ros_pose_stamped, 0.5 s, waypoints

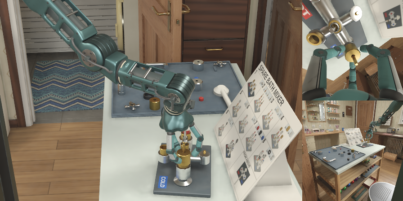R 539 -242 116, 20 -11 -97, 38 -91 18, 45, tips 0 -31 152, 26 15 152, -26 15 151. Base. Camera 390 -1432 956, 4 87 -48, 100 -5 -1
pose: {position: {x: 0.5392, y: -0.2416, z: 0.1162}, orientation: {x: 0.972, y: 0.205, z: 0.089, w: 0.073}}
gripper: {position: 0.0446}
thumb: {thumb_x: 0.0000, thumb_y: -0.0311, thumb_z: 0.1525}
index: {index_x: 0.0265, index_y: 0.0153, index_z: 0.1523}
middle: {middle_x: -0.0262, middle_y: 0.0151, middle_z: 0.1514}
base: {forward: 0.0000, left: 0.0000, turn_left: 0.000}

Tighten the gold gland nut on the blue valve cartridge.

pose: {position: {x: 0.5396, y: -0.2403, z: 0.1164}, orientation: {x: 0.730, y: 0.674, z: 0.039, w: 0.105}}
gripper: {position: 0.0465}
thumb: {thumb_x: 0.0000, thumb_y: -0.0320, thumb_z: 0.1525}
index: {index_x: 0.0275, index_y: 0.0163, index_z: 0.1523}
middle: {middle_x: -0.0272, middle_y: 0.0151, middle_z: 0.1524}
base: {forward: -0.0001, left: 0.0000, turn_left: 0.000}
